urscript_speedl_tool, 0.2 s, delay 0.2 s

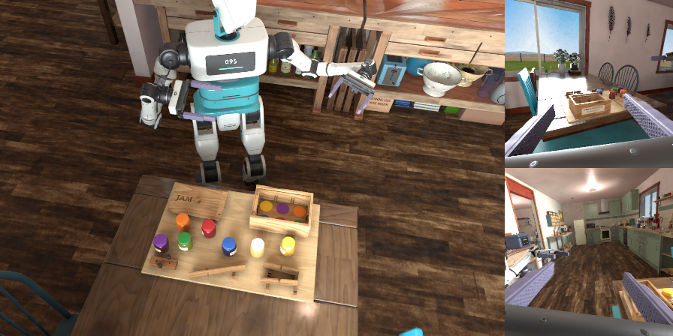R -119 949 1061, 99 7 -12, -13 25 -96, 128. L 421 1046 1189, -54 7 -84, -83 -18 53, 128. Base. Camera 1325, 2 79 62, 100 -2 0

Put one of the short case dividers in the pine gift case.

speedl(in_tool([0.000, 0.000, 0.000, 0.00, 0.00, 0.00]), a=5) # right
rq_move(0) # right
speedl(in_tool([-0.001, -0.001, 0.001, 0.00, 0.00, 0.00]), a=5) # left
rq_move(0) # left
set_base([0.110, -0.007, -0.64])
